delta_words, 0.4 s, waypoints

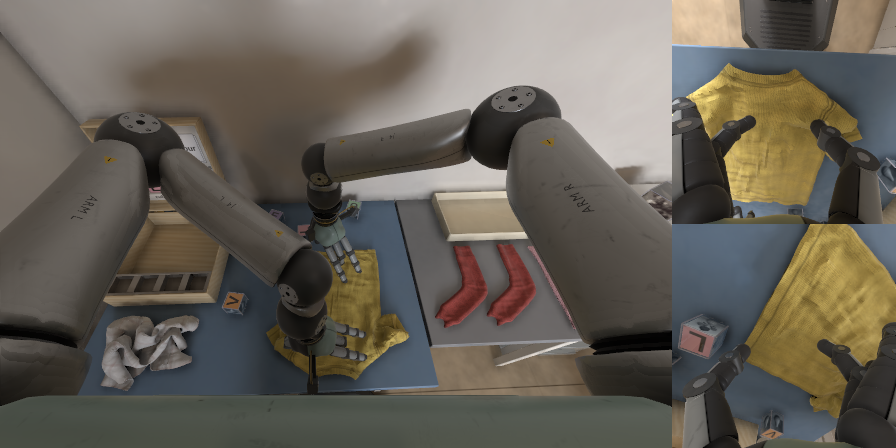R -23 605 373, 0 100 -1, 63 -1 -78, 79, tips 0 -49 145, 23 102 129, 0 47 147, -23 100 132. L -40 618 128, 5 100 0, -100 5 -1, 64, tips 0 41 145, 23 -98 133, 0 -41 146, -23 -100 131. Base. Head 0 52. Camera 1504, 0 79 61, 100 0 0

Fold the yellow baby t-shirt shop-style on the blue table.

R left 15 up 4 away 2 cw 17 close 20t500510500i500500500m500489500r500503498 L left 16 up 2 away 8 tipright 1 close 14t500494500i500496496m500508500r500498499 B500501500 E500500
